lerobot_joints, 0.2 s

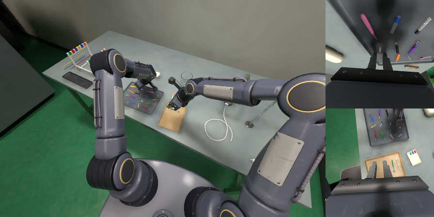R joints -18 48 20 96 -20 30 -33, 453 130 139, 10 49 -87, 98 -19 0, 18. L joints 12 55 1 76 -69 47 101, 612 394 28, 21 46 -86, -91 41 0, 17. Torso joints 513. Camera 42 25 715, 53 19 -82, 33 -94 0
{"right_j1.pos": -17.9, "right_j2.pos": 47.8, "right_j3.pos": 20.3, "right_j4.pos": 95.8, "right_j5.pos": -19.9, "right_j6.pos": 30.0, "right_j7.pos": -32.8, "right_grip.pos": 16, "left_j1.pos": 11.5, "left_j2.pos": 54.7, "left_j3.pos": 0.8, "left_j4.pos": 76.0, "left_j5.pos": -68.8, "left_j6.pos": 46.8, "left_j7.pos": 101.4, "left_grip.pos": 15, "t1.pos": 512.6}

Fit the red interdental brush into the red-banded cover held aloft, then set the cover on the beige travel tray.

{"right_j1.pos": -17.9, "right_j2.pos": 47.8, "right_j3.pos": 20.3, "right_j4.pos": 95.8, "right_j5.pos": -19.9, "right_j6.pos": 29.9, "right_j7.pos": -32.8, "right_grip.pos": 16, "left_j1.pos": 11.7, "left_j2.pos": 55.5, "left_j3.pos": 0.6, "left_j4.pos": 75.7, "left_j5.pos": -69.1, "left_j6.pos": 46.1, "left_j7.pos": 101.3, "left_grip.pos": 15, "t1.pos": 512.7}
